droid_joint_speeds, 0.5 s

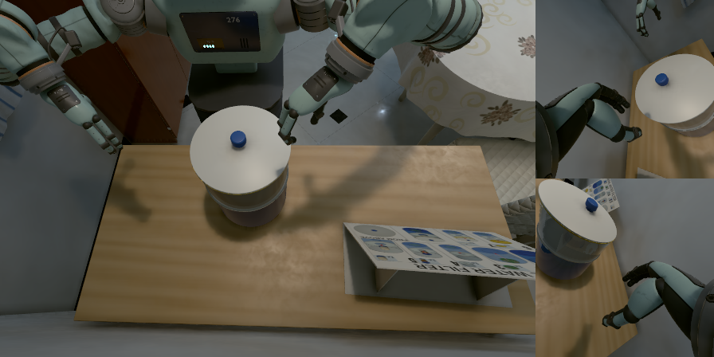R joints 67 72 -17 121 127 -108 57, 440 -199 340, 0 0 -100, 75 66 0, 67, tips 13 -1 104, 18 79 105, 3 79 105. L joints 93 76 -42 103 140 -98 31, 472 183 407, 0 -1 -100, -57 82 0, 39, tips 12 -13 104, 18 -65 106, 3 -65 105. Torso joints 214. Base. Camera 734 145 783, -41 -4 -91, -2 100 -4

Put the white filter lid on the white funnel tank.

[0.00, 0.00, 0.00, 0.00, 0.00, 0.00, 0.00, 0.17, 0.000, 0.000, 0.000, 0.000, 0.000, 0.000, 0.000, 0.000, 0.000, -0.02, 0.06, 0.02, -0.10, 0.08, -0.07, -0.11, 0.52, 0.000, 0.000, 0.000, 0.000, 0.000, 0.000, 0.000, 0.000, 0.000, 0.000, 0.000, 0.000, 0.000]
